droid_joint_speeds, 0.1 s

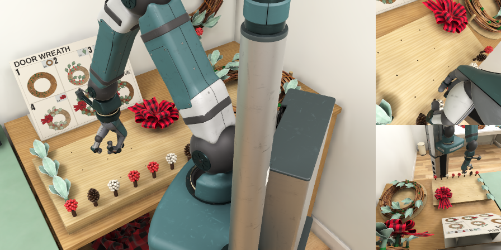R joints 16 24 129 28 98, 440 -73 127, 24 55 -80, -32 -73 -60, 13, tips 17 27 106, 17 67 107, 6 43 74. Torso joints 717. Base. Camera -165 583 940, 34 -69 -64, -91 -42 -3

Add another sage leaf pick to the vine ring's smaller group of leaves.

[-0.60, 0.24, -0.38, 0.17, -0.13, 0.86, 0.000, 0.000, 0.000, 0.000, 0.000, 0.000, 0.000, 0.000, 0.000, 0.000, 0.000, 0.000, 0.00]
